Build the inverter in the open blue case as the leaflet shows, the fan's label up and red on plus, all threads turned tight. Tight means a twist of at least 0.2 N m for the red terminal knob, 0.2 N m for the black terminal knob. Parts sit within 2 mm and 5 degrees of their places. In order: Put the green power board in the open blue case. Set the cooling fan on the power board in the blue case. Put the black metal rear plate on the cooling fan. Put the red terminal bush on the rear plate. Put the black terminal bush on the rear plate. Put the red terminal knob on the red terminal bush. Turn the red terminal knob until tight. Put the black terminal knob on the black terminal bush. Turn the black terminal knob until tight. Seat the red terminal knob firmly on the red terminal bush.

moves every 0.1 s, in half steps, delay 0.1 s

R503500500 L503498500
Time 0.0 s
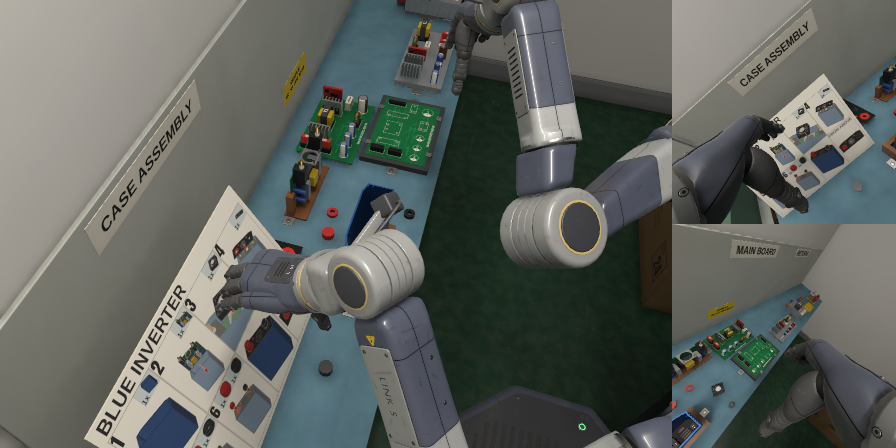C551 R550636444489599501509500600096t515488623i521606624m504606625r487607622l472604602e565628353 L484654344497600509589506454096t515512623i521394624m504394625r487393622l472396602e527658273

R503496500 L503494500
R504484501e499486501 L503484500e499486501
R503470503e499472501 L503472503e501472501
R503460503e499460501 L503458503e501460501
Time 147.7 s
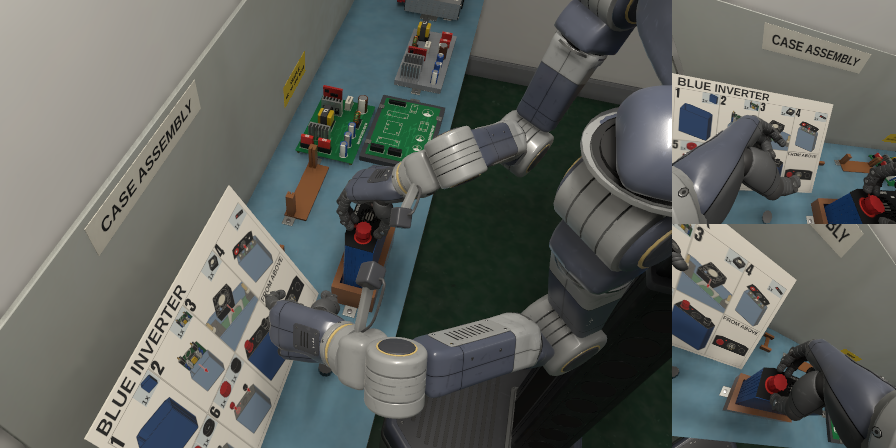C551 R514684397500600500414500550033t515523624i524570625m506570626r490540566l478540559e584671434 L489672357503565576600500496032t515486624i515421626m506456574r490460566l478461560e578672343

hold
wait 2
Lt500501500i500498500m500500501
Lt500506501i502492501m499499512
Lt500515501i504486501m498491532
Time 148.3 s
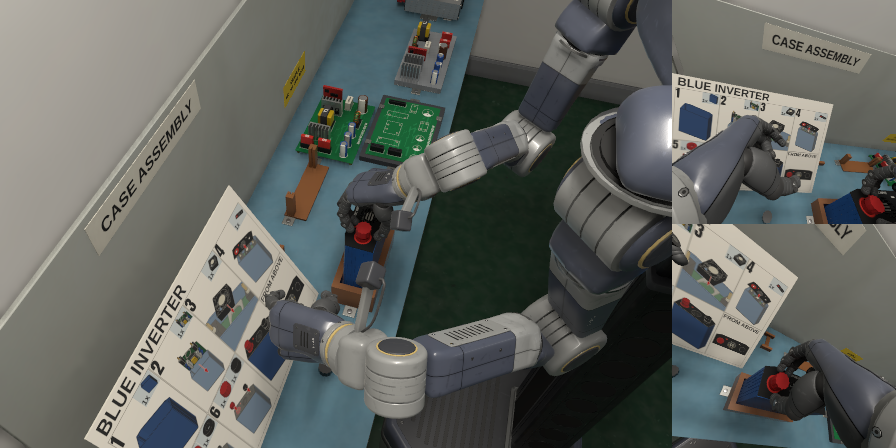C551 R514684397500600500414500550033t515523624i524570625m506570626r490540566l479539560e584671434 L489672357503565576600500496035t515487625i515418626m506457577r490460566l478461560e578672343

Lt500521499i505479499m499462546
Lt500520498i506481498m501441537
Li505488498m502455519
Lm502474502
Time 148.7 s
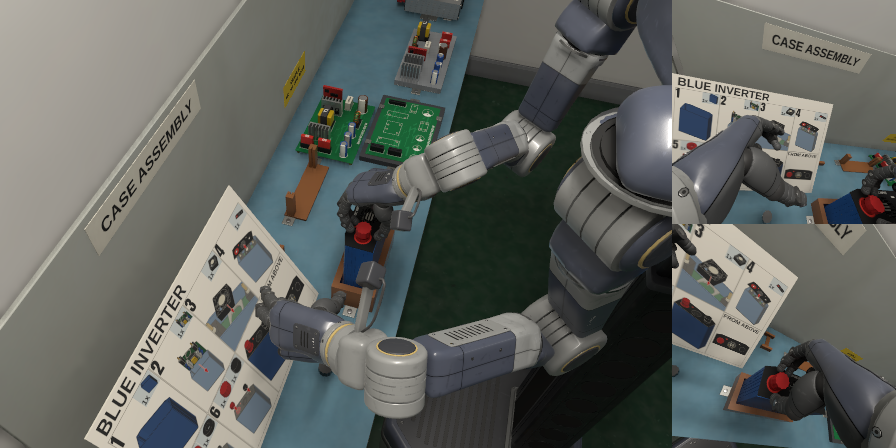C551 R514684397500600500413500550033t515523624i524570625m506570626r490540566l479539560e584671434 L489672357503565576600500496095t515510623i522395625m506405626r490460566l478461560e578672343

Lm500489500
Lm500493499
Lm500496500
hold
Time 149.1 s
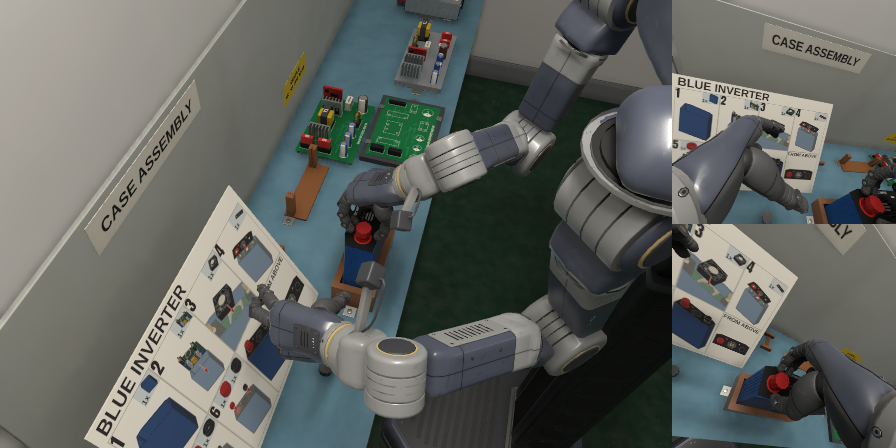C551 R514684397500600500413500550033t515523624i524570625m506570626r490540566l479539560e584671434 L489672357503565576600500496096t515512623i523394624m506394625r490460566l478461560e578672343

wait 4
Ri500501500m500501499 L501504501497508500500t500487501i500511501m500508500
L501510501493518502500t500483501i500515501m500512500
Rm500501500 L504516501490526502500t500485501i500513500m500511500
L504520501487530502500t500487500i500511500m500512500
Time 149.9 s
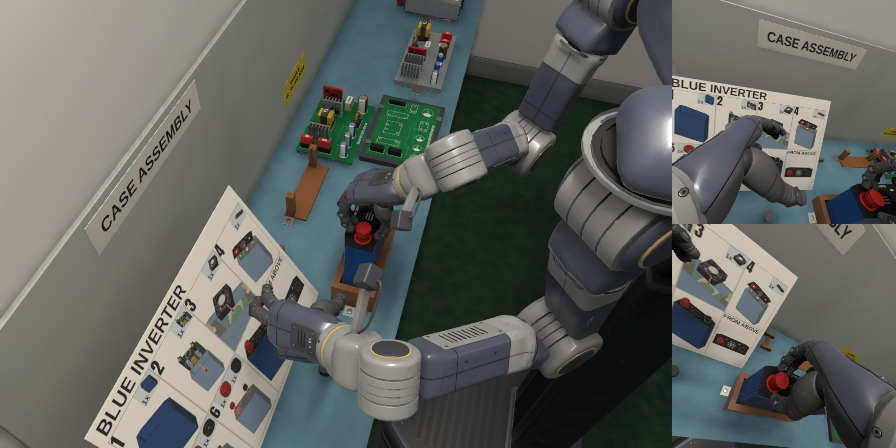C551 R514684397500600500413500550034t515523624i524571625m506571625r490540566l479539560e584671434 L490673357509567574599500487078t515499624i523407626m506403625r490460566l478461560e574673341

L503524503486534504500t500486500i500512500m500512500
L503524503486534504500t500487500i500512500m500512500
L504524504488534505500t500490500i500511500m500512500
R501494501t500495500i500504500m500504500 L504524504486536506500t500498500i500505500m500511500
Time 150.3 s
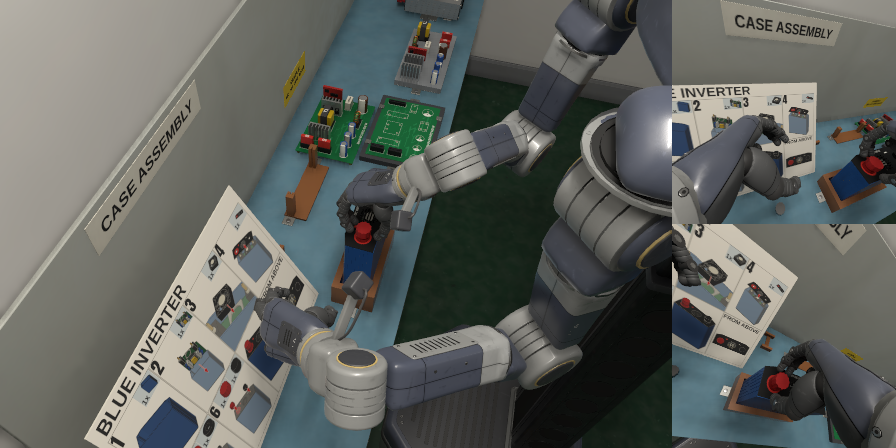C551 R514684397500600500414500550034t515523624i524571625m506572625r490540566l479539560e584671434 L490678357523573564594500466052t515485624i523420625m506416625r490460566l478461560e568673338

R501472501499500501500t500492500i500508500m500508500 L504522504488536508500t500498500i500504500m500505500
R503448508495500503500 L506522502488534508500t500501500i500501500
R508448536486500506500 L506524502488534508500t500493499i500505499m500502499r500500499l500500499
R511464569477502511500t500498500 L504524504489536509500t500498500i500501500m500502500r500499500l501500500
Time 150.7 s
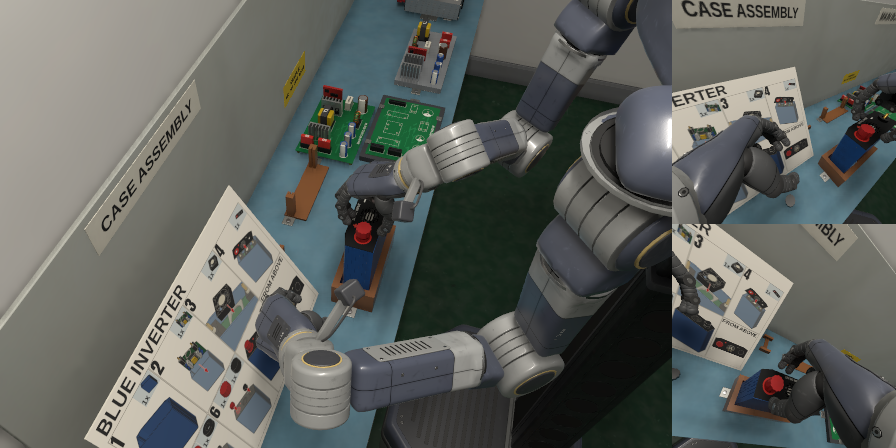C551 R514677398498600497413500550048t515516624i524579625m506579625r490540566l479539560e584671435 L491685357535581547580500440041t515481624i523426625m506424626r490460566l478461560e561672334

R517480595471502517500 L506522505491536510500t500495499i500503499m500504499r500500499
R518488609469502520500 L509522505489534512500t500502500i500498500m500501500r500500501
R519492614469502520500 L507524504489534512500
R519496611470502519500 L506524502492534512500
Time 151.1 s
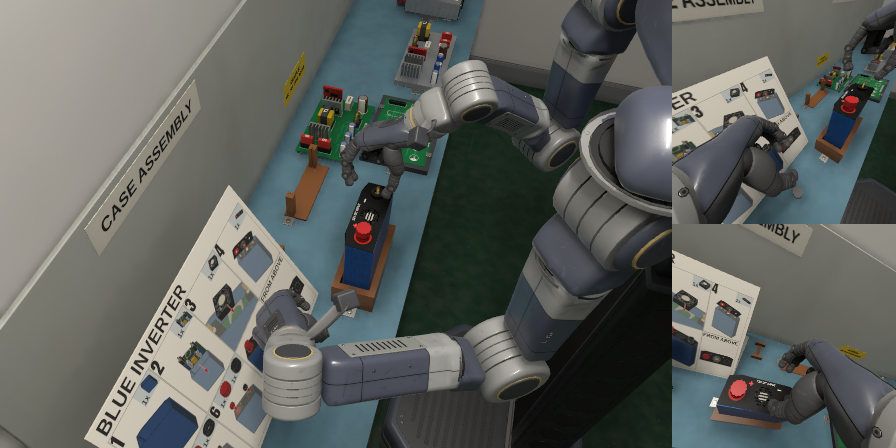C551 R517673418486596475414500551050t515515624i524579625m506580625r490540566l479539560e608672440 L493691357539587530561500421035t515478624i523428625m506428625r490460566l479461559e556672333

R518500609470502519500 L506524502492534512500
R516500611470502519500 L506524502494534513500
R516500611470502519500 L506524502494536513500
R516500608470502519500 L507524501495536514500
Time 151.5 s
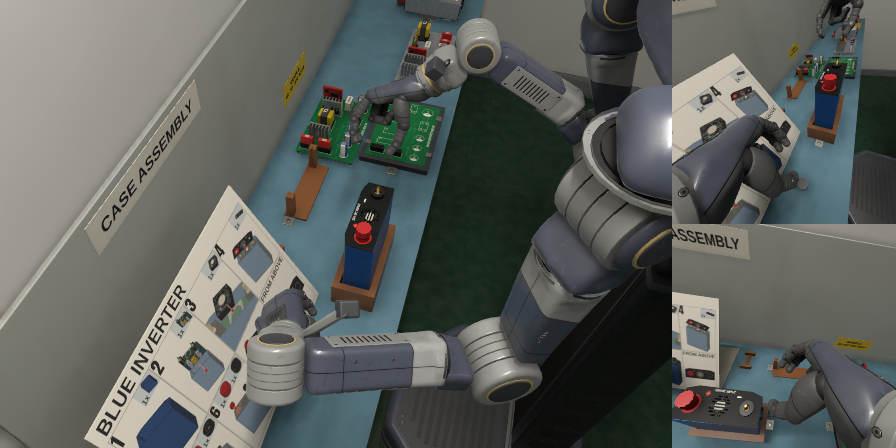C551 R519672439474587457415500552050t515514624i524579625m506580625r490540566l479539560e620670434 L493696357537591517541500409038t515480624i523427625m506427625r490460566l479461560e554671332

R517498604470502519500 L509524502497534513500
R516496597473500519500 L509524502497534513500
R513496576478500515500 L508526500498534514500
R510496549485500511500 L508524500499534516500
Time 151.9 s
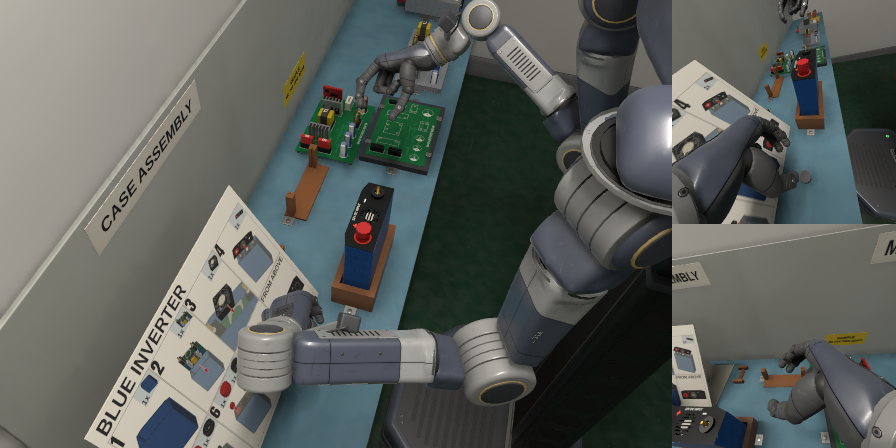C551 R523672464461569439415500553050t515514624i524579625m506580625r490540566l479539560e610672431 L494702357530595503512500401038t515480624i523427625m506427625r490460566l479461560e552671331

R506496524492500506500 L508524500501534514500
R503498505 L508524500501536514500
L508526500501536514500
L508526500502534513500
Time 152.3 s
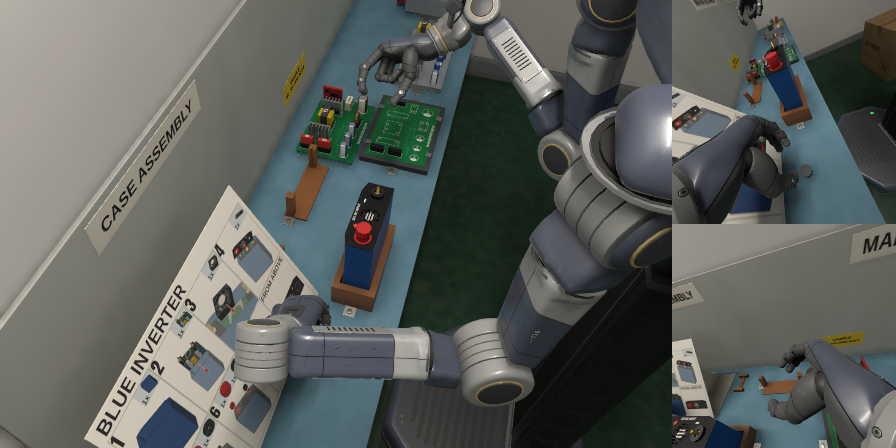C551 R523671468459564435415500553050t515514624i524579625m506580625r490540566l479539560e608672431 L495708356519598497485500401038t515480624i523427625m506427625r490460566l479461560e552671331

L508524500504534514500
L508524500504536514500
L510526498505536512500
L508524497506534511500
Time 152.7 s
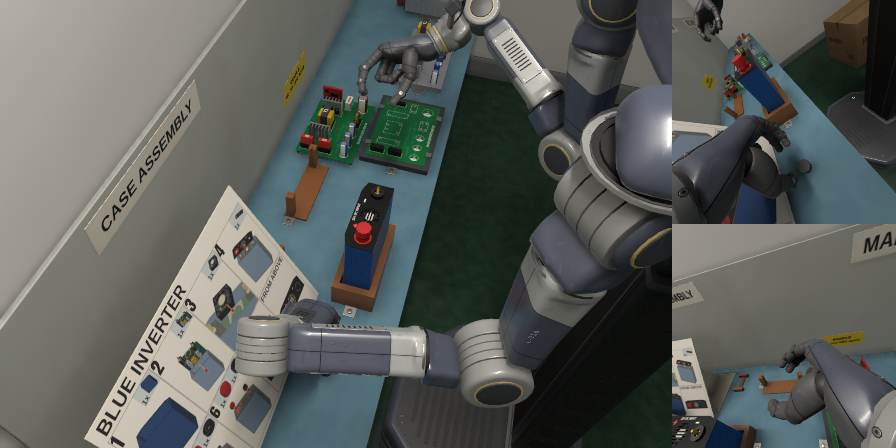C551 R523671468459564435415500553050t515514624i524579625m506580625r490540566l479539560e608672431 L497714356508600496459500409038t515480624i523426625m506427625r490460566l479461560e553671330

L507520498506528511500e501500490
L506514500505520510500
L504510498503514505500
L504508498503510503500
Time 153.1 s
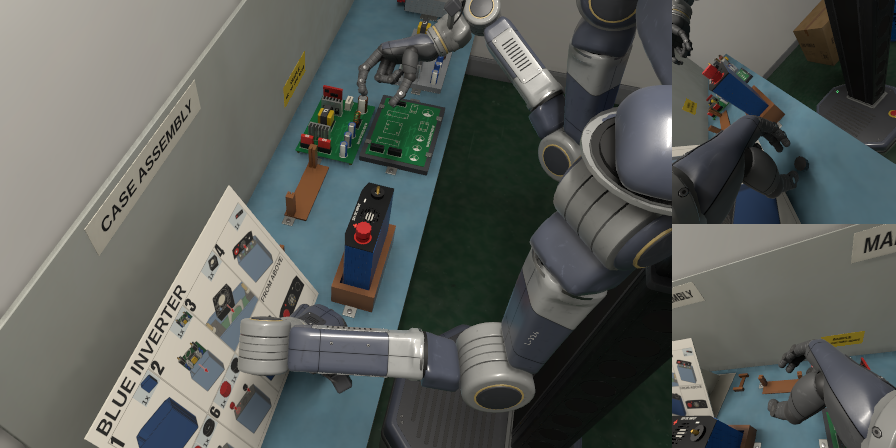C551 R523671468459564435415500553050t515514624i524579625m506580625r490540566l479539560e608672431 L497718356500600499443500418038t515480624i523426625m506427625r490460566l479461560e553671329

L501504499501506501500
hold
hold
L503498500
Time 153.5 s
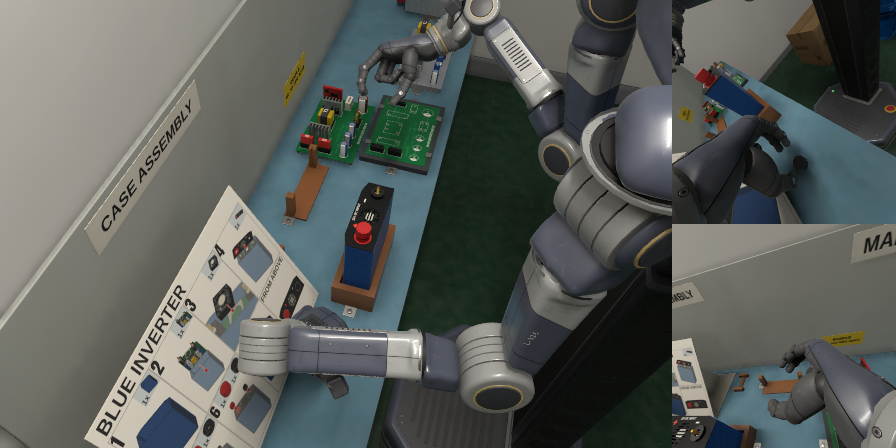C551 R523671468459564435415500553050t515514624i524579625m506580625r490540566l479539560e608672431 L498719356500600500440500420038t515480624i523426625m506427625r490460566l479461560e553671329

hold
hold
R501500499
hold
R501500499
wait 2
L500518500
L499536499
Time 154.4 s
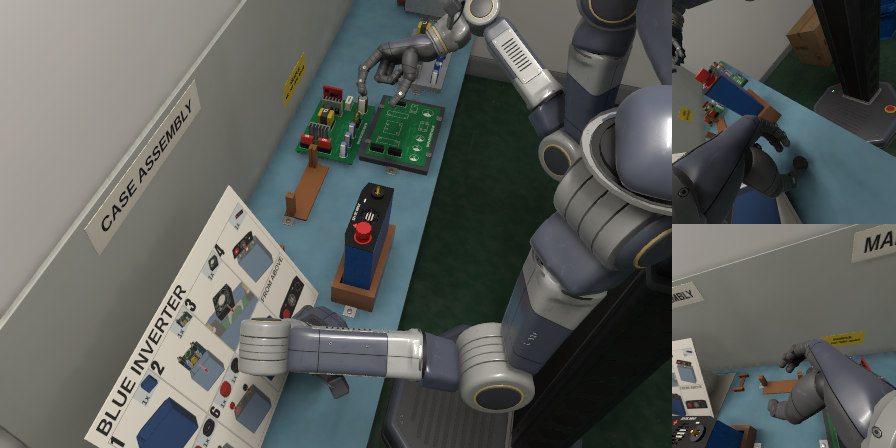C551 R523671468459564435415500553050t515514624i524579625m506580625r490540566l479539560e608672431 L497719356500600500440500420038t515480624i523426625m506427625r490460566l479461560e553671329

L500540500
L500538500
L500530500
L503522500
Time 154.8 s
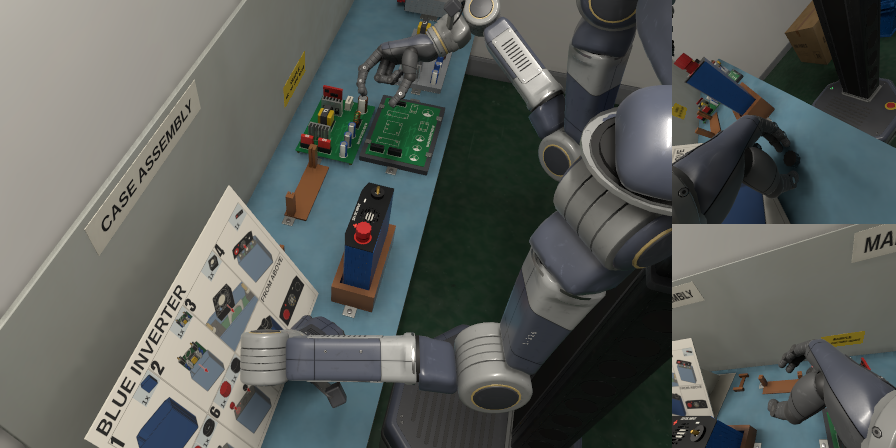C551 R523671468459564435415500553050t515514624i524579625m506580625r490540566l479539560e608672431 L497729356500600500440500420038t515480624i523426625m506427625r490460566l479461560e552670329

hold
L503504500
hold
Lt500493500i500507500m500508500
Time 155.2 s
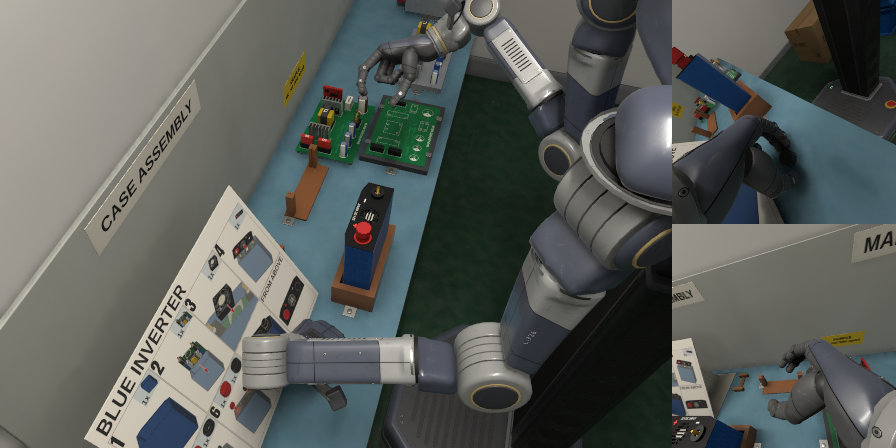C551 R523671468459564435415500553050t515514624i524579625m506580625r490540566l479539560e608672431 L497730356500600500440500420038t515480624i523426625m506427625r490460566l479461560e552670329

Lt500489500i500511500m500511500
Lt500489500i500511500m500511500
Lt500495500i500504500m500505500
Lt500500499i500499500m500500499r500500499
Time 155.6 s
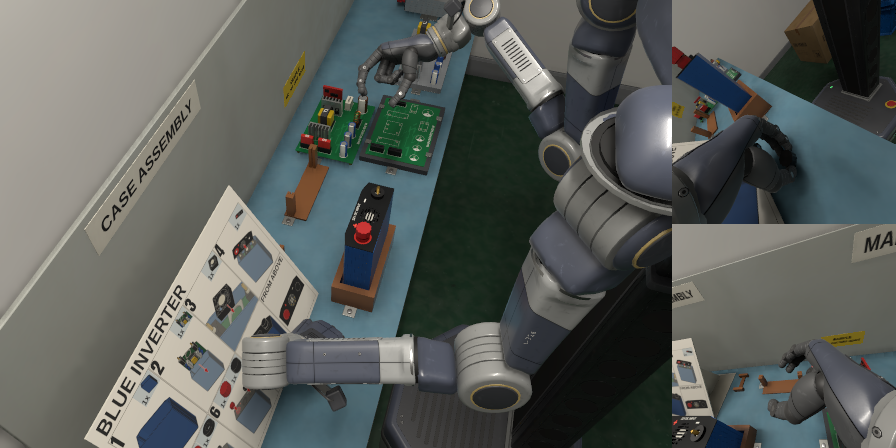C551 R523671468459564435415500553050t515514624i524579625m506580625r490540566l479539560e608672431 L497730356500600500440500420020t515472625i524436625m506437626r490460566l479461560e552670329

Lt501494498i500502499m500502498r500500498l500500499
Lt501488497i499505499m500504498r500500497l500500497
Lt501488497i499506498m500505498r500500497
Lt501488497i499507498m500506498r500500497l501500497
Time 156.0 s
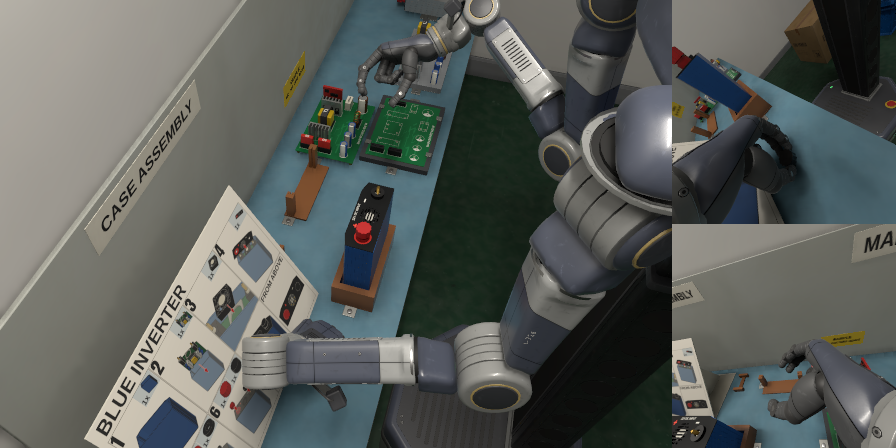C551 R523671468459564435415500553050t515514624i524579625m506580625r490540566l479539560e608672431 L497730356500600500440500420019t515470624i524435625m506437625r490460564l479461557e552670329

Li499508498m500507498r500500497l501499497
Lr500500497
Lr500500497l500500498
Lt501488497r500500497l500500498
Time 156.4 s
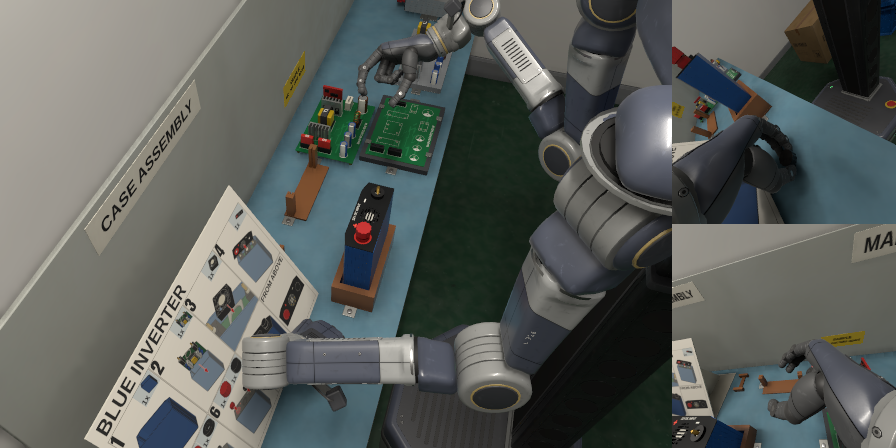C551 R523671468459564435415500553050t515514624i524579625m506580625r490540566l479539560e608672431 L497730356500600500440500420018t515470624i524436625m507438625r490460560l479460554e552670329

L503486500500498500500
L503462500500494500500
L501440501500484500500i499506498r500499498l500499499
L502424504500472500500
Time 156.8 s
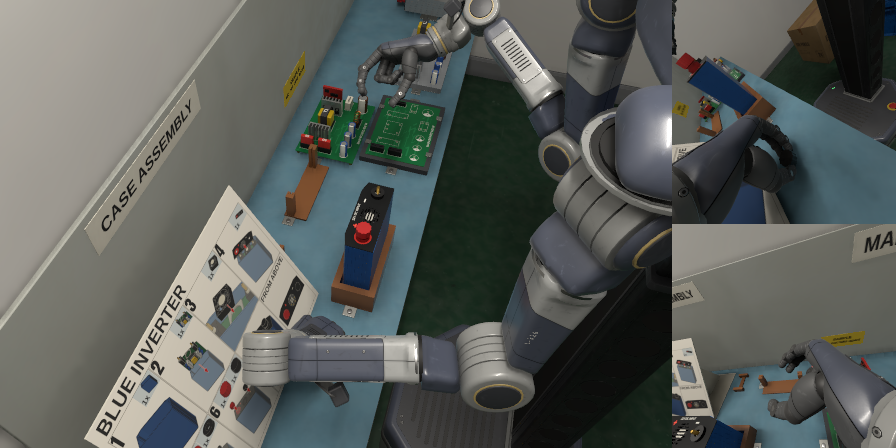C551 R523671468459564435415500553050t515514624i524579625m506580625r490540566l479539560e608672431 L497723356500600500445500417018t515470624i524436625m507438625r490460558l479460552e554671330

L506416508500466500500
L508414512500464500500r499499499l500499499
L508416518500462500500
L510418525500462500500
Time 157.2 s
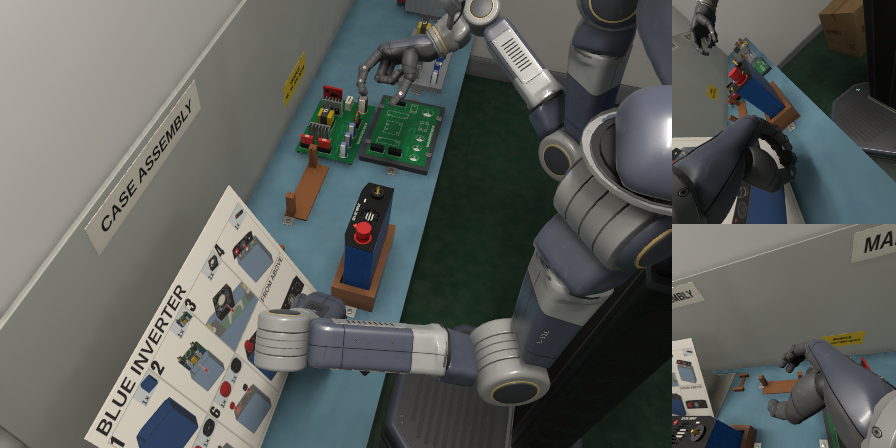C551 R523671468459564435415500553050t515514624i524579625m506580625r490540566l479539560e608672431 L498705359499600500469500405018t516470624i524436625m507438625r490459556l478459551e559672332

L515422532501464499500r500498499
L518426537501464499500
L518430543500462500500
L520436550500462500500
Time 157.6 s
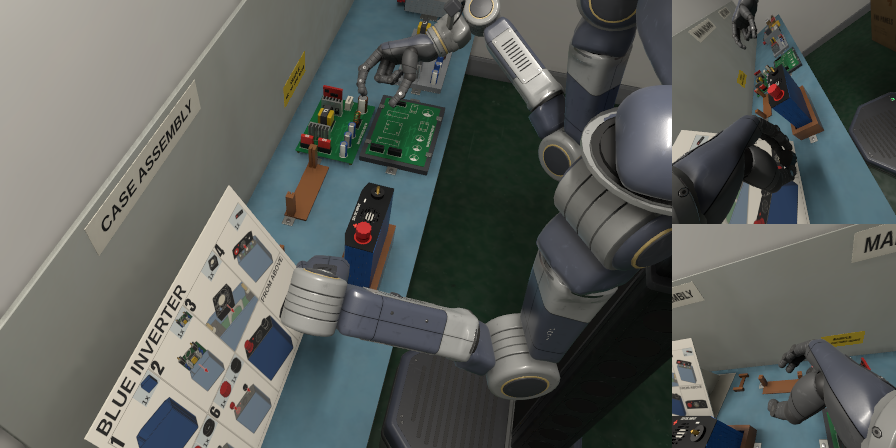C551 R523671468459564435415500553050t515514624i524579625m506580625r490540566l479539560e608672431 L501688367499600500497500400018t516470624i524436625m507438625r490457556l478458551e563673334

L522444557501462499500
L525450562501462499500
L527458566500462500500
L530466569500464500500
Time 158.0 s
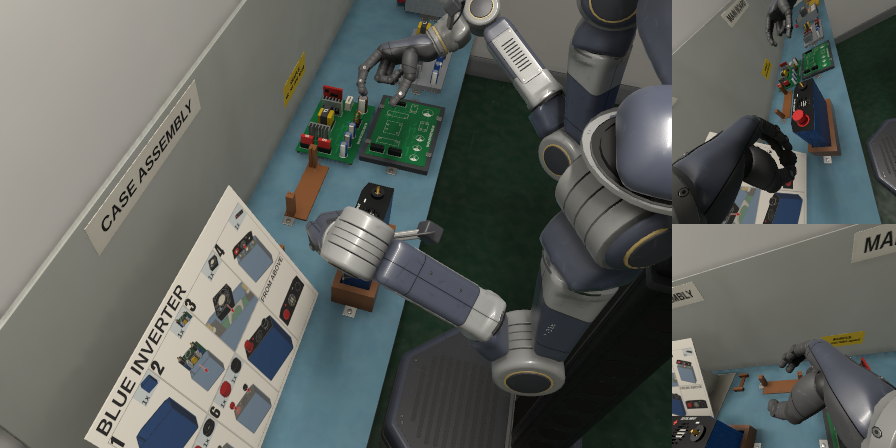C551 R523671468459564435415500553050t515514624i524579625m506580625r490540566l479539560e608672431 L506677380500600500525500403018t516470624i524436625m507438625r490457556l478459551e566673335

L530474572500464500500
L528480573500462500500
L530488575501462501500
L530494575503462500500
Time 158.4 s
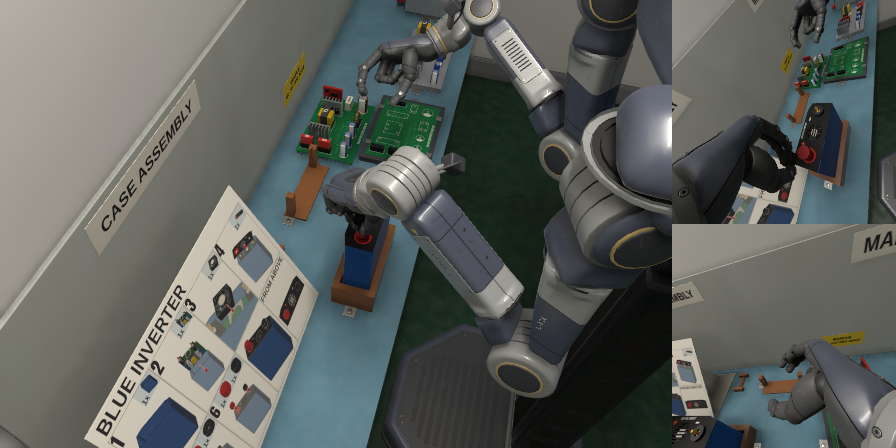C551 R523671468459564435415500553050t515514624i524579625m506580625r490540566l479539560e608672431 L512673397499600499551500414018t516470624i524436625m507438625r490457556l478459551e566673335

L531500573501462499500
L530506572500462500500
L527514569501462501500
L525520565501462501500
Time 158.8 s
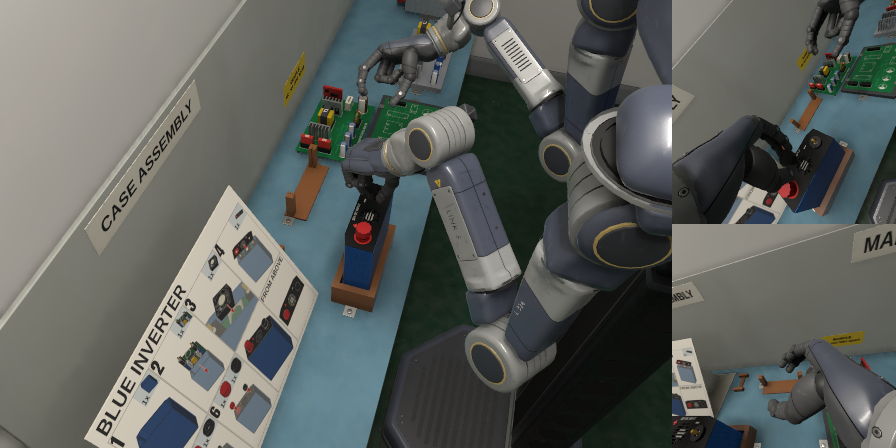C551 R523671468459564435415500553050t515514624i524579625m506580625r490540566l479539560e608672431 L519674413500600499573500431018t516470624i524436625m507438625r490457556l478459551e558672338

L521522551501468499500
L515520532501476499500
L508516512501484501500
hold
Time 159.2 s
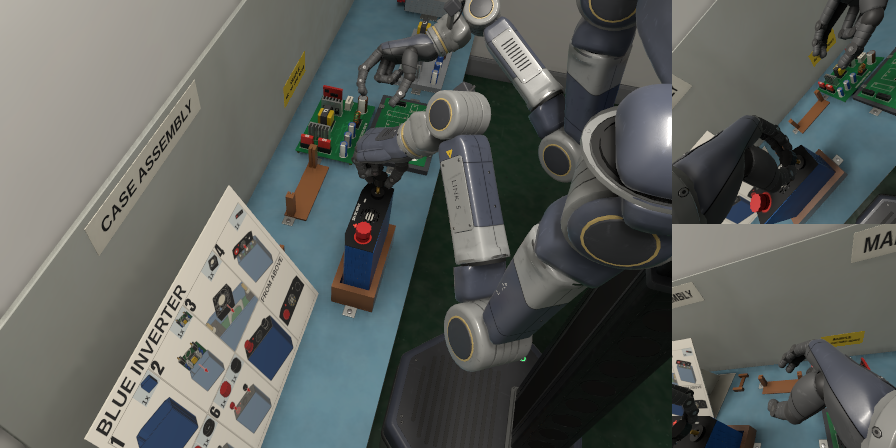C551 R523671468459564435415500553050t515514624i524579625m506580625r490540566l479539560e608672431 L522679421499600500584500446018t516470624i524436625m507438625r490457556l478459551e553671342

hold
L501498499501500499500
hold
hold
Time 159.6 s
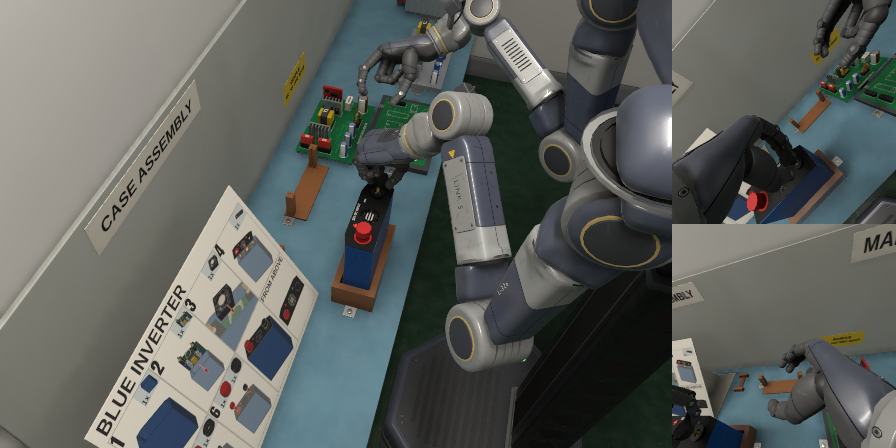C551 R523671468459564435415500553050t515514624i524579625m506580625r490540566l479539560e608672431 L522679421500600500585500447018t516470624i524436625m507438625r490457556l478459551e553671342

L498502496
L497506495
L498508496
L501508499500498500500
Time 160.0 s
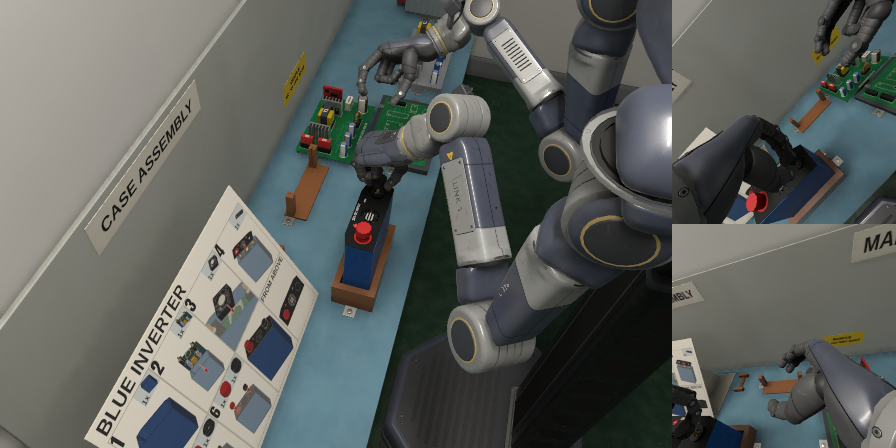C551 R523671468459564435415500553050t515514624i524579625m506580625r490540566l479539560e608672431 L521680421500600500585500447018t516470624i524436625m507438625r490457556l478459551e554671341

L501504499500484500500e488496505
L503502500500470500500
L501502499499464501500
L501502499499464501500
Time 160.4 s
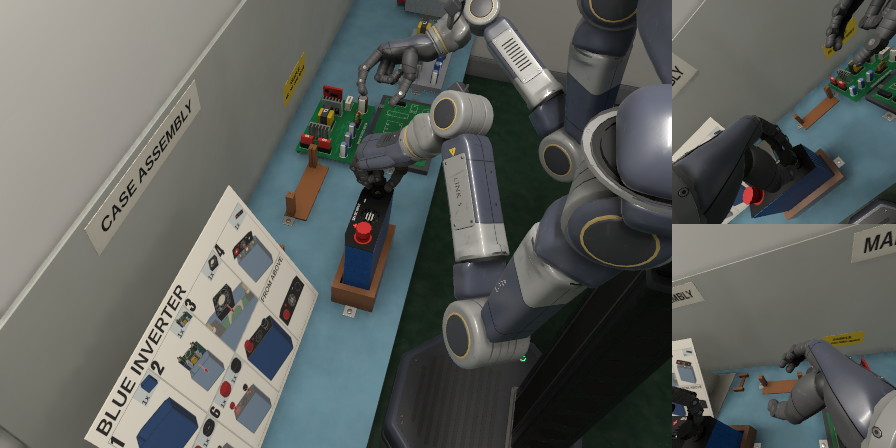C551 R523671468459564435415500553050t515514624i524579625m506580625r490540566l479539560e608672431 L521681421500600500593500463018t516470624i524436625m507438625r490457556l478459551e551670343

L501502499500464500500
L503500497500466500500
L503500497500478500500
hold
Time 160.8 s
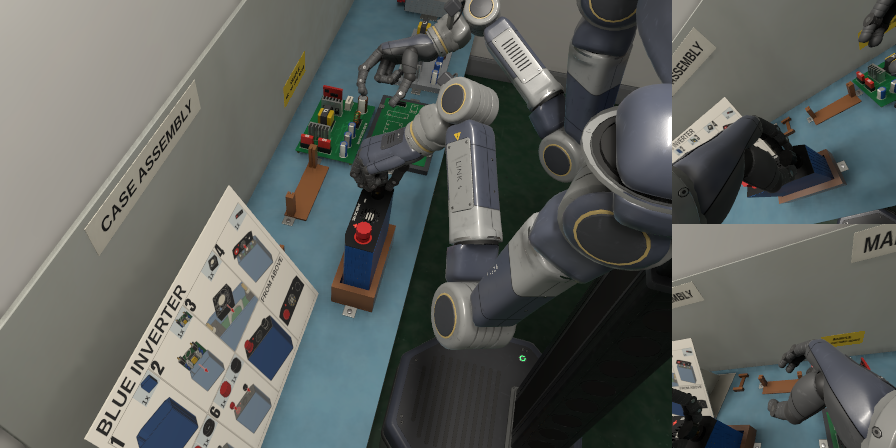C551 R523671468459564435415500553050t515514624i524579625m506580625r490540566l479539560e608672431 L521682421500600500599500485018t516470624i524436625m507438625r490457556l478459551e548669348

hold
hold
L501506499
L501512499500504500500
L501510499500522500500
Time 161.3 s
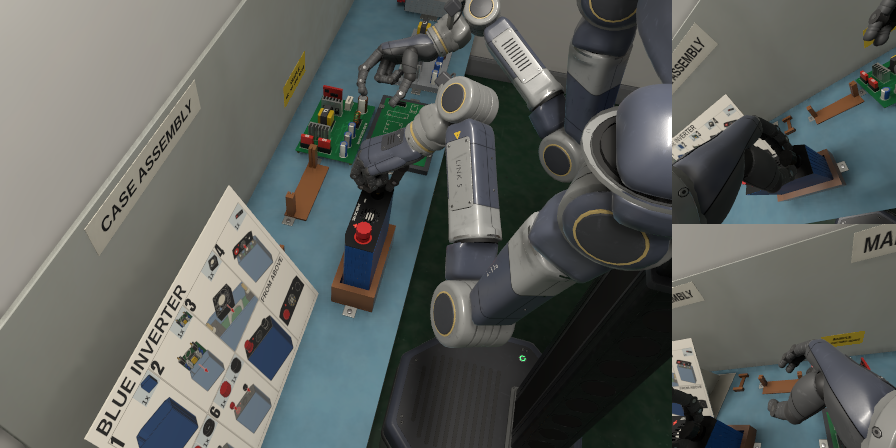C551 R523671468459564435415500553050t515514624i524579625m506580625r490540566l479539560e608672431 L521683421500600500599500485018t516470624i524436625m507438625r490457556l478459551e549669348

L501502499500546500500
L501502499500572500500
L501502499500594500500
L501502499500604500500
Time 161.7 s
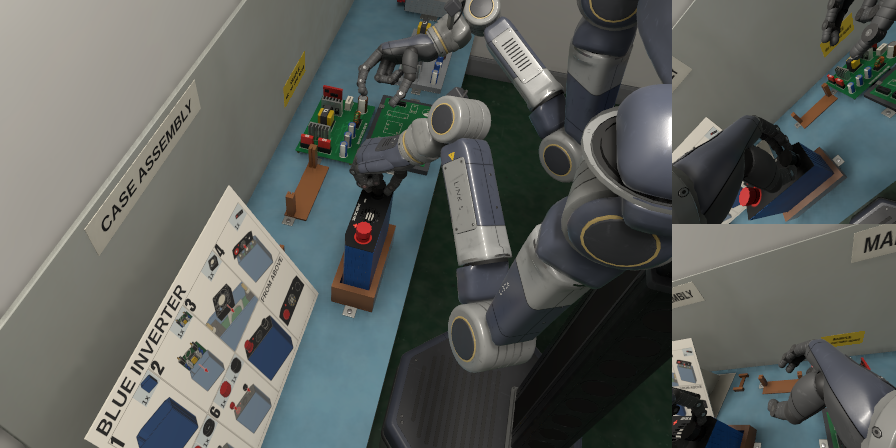C551 R523671468459564435415500553050t515514624i524579625m506580625r490540566l479539560e608672431 L521684420500600499580499439018t516470624i524436625m507438625r490457556l478459551e557672339

L501502499500606500500t499487496m499505498
L503502500501606499500
L501502501501606499500e446490497
L501502499501606499500
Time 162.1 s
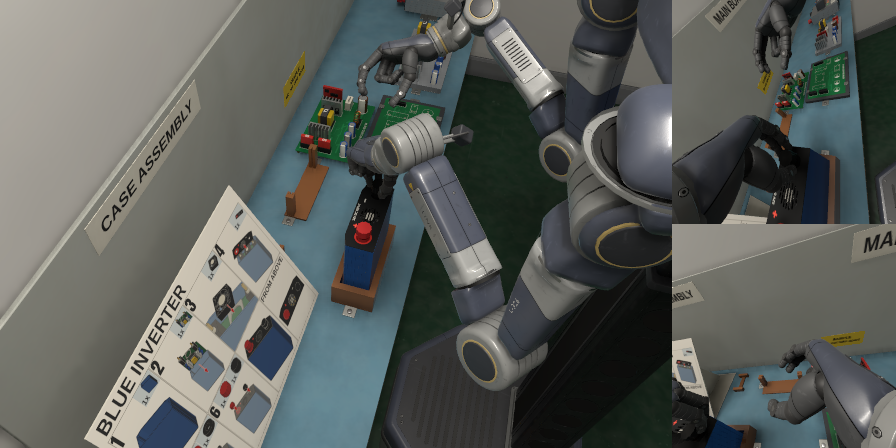C551 R523671468459564435415500553050t515514624i524579625m506580625r490540566l479539560e608672431 L521684421500600499513499401018t515470624i524436625m506438625r490457556l478459551e553671337

L501502499500606500500
L503502500500606500500
L503500500501606499500
L503500500500606497500
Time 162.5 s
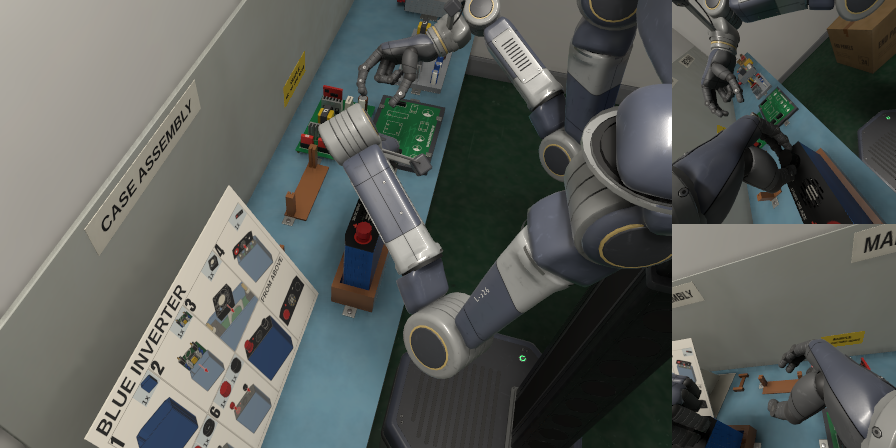C551 R523671468459564435415500553050t515514624i524579625m506580625r490540566l479539560e608672431 L521684421499600500439499420018t515470624i524436625m506438625r490457556l478459551e533664340

L503502500499604499500
L503502500500604500500
L504500498500606500500e425424557
L504500498499606499500e420402557
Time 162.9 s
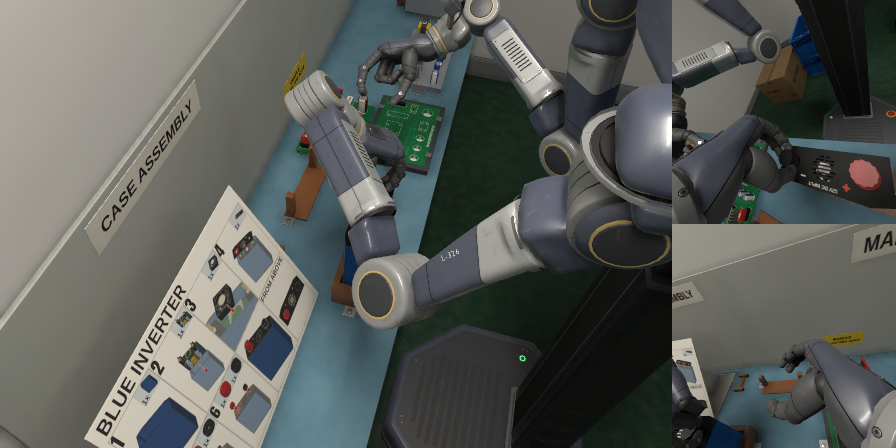C551 R523671468459564435415500553050t515514624i524579625m506580625r490540566l479539560e608672431 L521684421499600500401499486018t515470624i524436625m506438625r490457556l478459551e517650352

L501500499499606499500e430390564
L503500497500604500500e449388570
L503500497500600500500t499491498i499505499m500503499e470394570
L501500499500582500500t500497500i500502500m500501500e488416562
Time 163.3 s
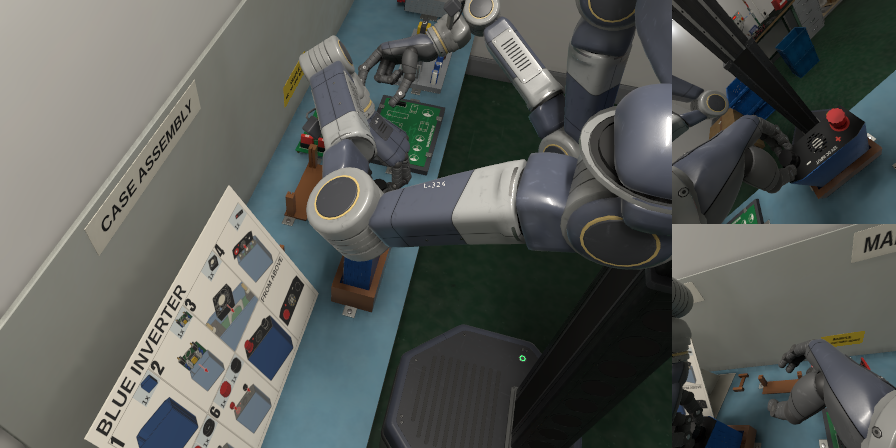C551 R523671468459564435415500553050t515514624i524579625m506580625r490540566l479539560e608672431 L522684421499600500420500560018t515470624i524436625m506438625r490457556l478459551e505627366

L500500497500560500500t500501500i500499500m500499500e497440546
L500502497500536500500t500502500i500498500m500498500e500462527
L500502497500520500500t500503500i500497500m500497500
Lt500504500i500496500m500496500
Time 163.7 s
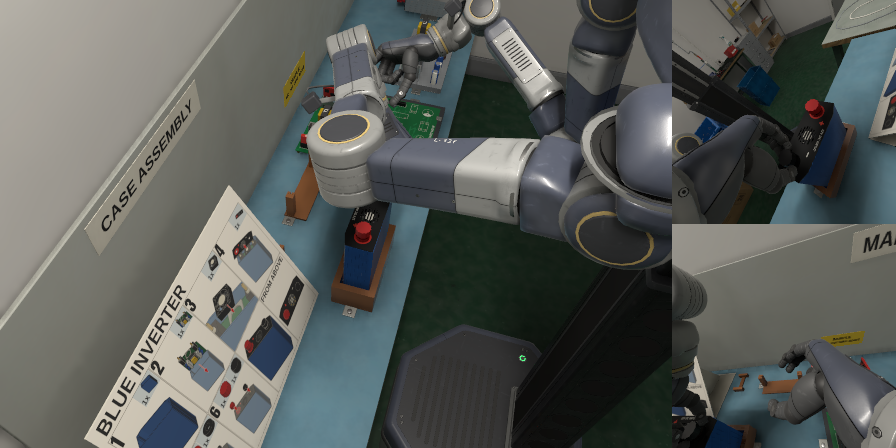C551 R523671468459564435415500553050t515514624i524579625m506580625r490540566l479539560e608672431 L521684421500600500443500582023t516472624i524433625m506436625r490457556l478459551e505618373

L501498496500502500500m500496500
L503498497i500499500
Li500499500m500497500r500501504l500500502
L503500497500496500500t499501500l500501503
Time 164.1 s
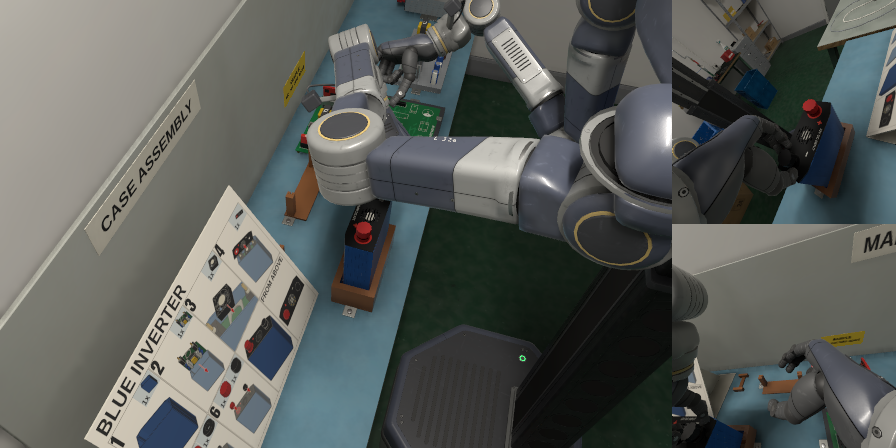C551 R523671468459564435415500553050t515514624i524579625m506580625r490540566l479539560e608672431 L521684421500600500444500583029t516476624i524431625m506431625r490457556l478458551e505618373

L503500497500478500500i500499500m501498500r500502507l501502506e495500490
L500500497500454500500t499501500i500499500
L500500497500426500500t500501500r500499503l500500503
L501498496501406501500r500500502l500500502e477526426
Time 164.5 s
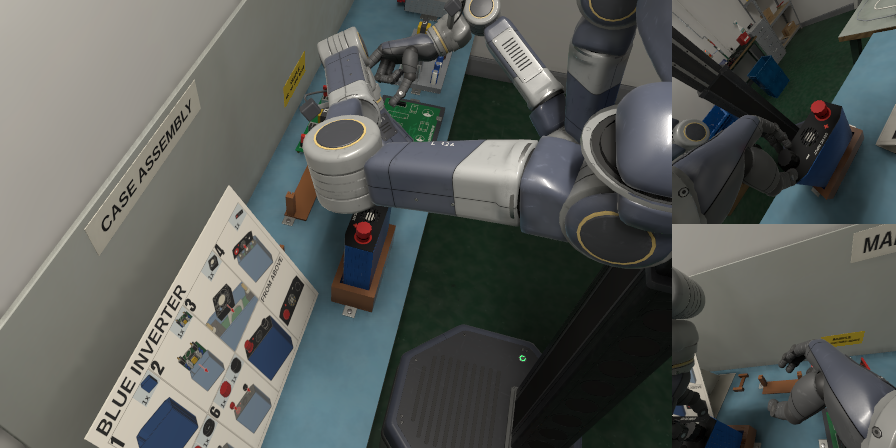C551 R523671468459564435415500553050t515514624i524579625m506580625r490540566l479539560e608672431 L521684421500600499420500560032t515476624i524430625m507430625r490459563l479460557e503620367

L501498496501396501500r500500502l500500502
L501498496501394499500r500501503l501501502e486532399
L501498496501394499500r500501501
L501498496501396501500r500501501e501528394
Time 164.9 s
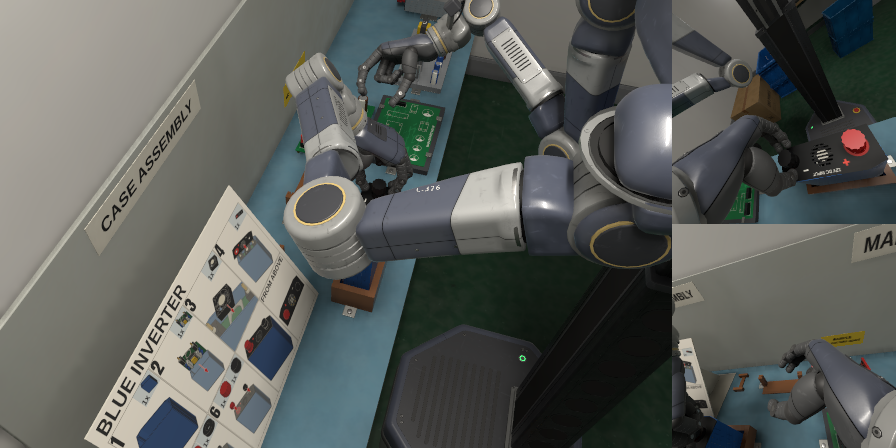C551 R523671468459564435415500553050t515514624i524579625m506580625r490540566l479539560e608672431 L521684421500600500401500485032t515477624i524429625m507430625r490459566l479461559e500627345

L503498497501396501500
L503498497500396500500e516520404
L503498500501398499500
L504500498500402500500e532532434
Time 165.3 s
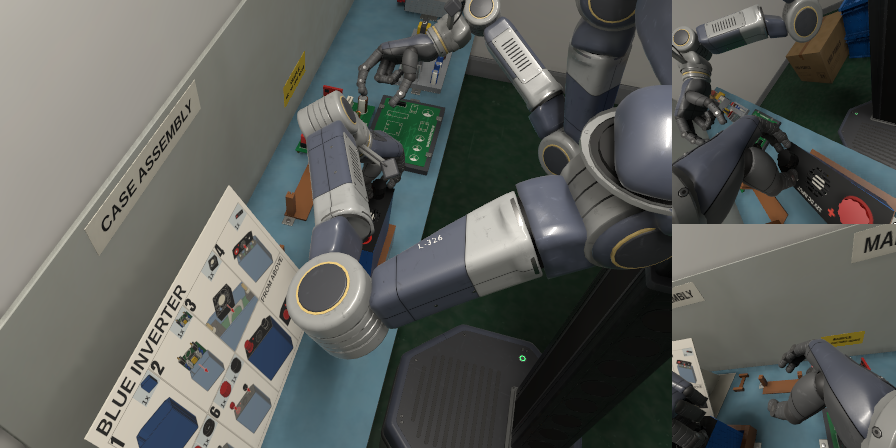C551 R523671468459564435415500553050t515514624i524579625m506580625r490540566l479539560e608672431 L521684421499600499440499420032t515477624i524429625m507430625r490460566l479461560e503631325

L504500498500404500500e538546454
L503500500500406500500
L503500500500406500500
L501498501501402501500
